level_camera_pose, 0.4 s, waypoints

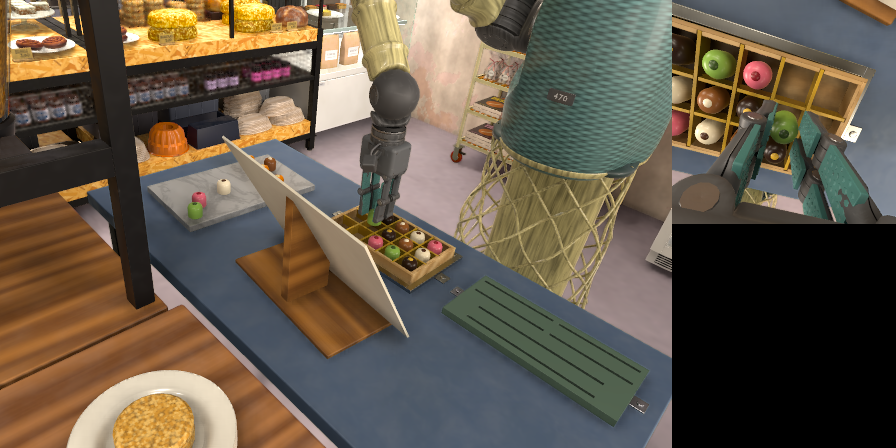R 132 516 874, 0 100 0, -70 1 71, 26. Camera 586, 5 54 84, 100 -10 0
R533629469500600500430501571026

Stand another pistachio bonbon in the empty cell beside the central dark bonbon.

R533631469500600500429500570022
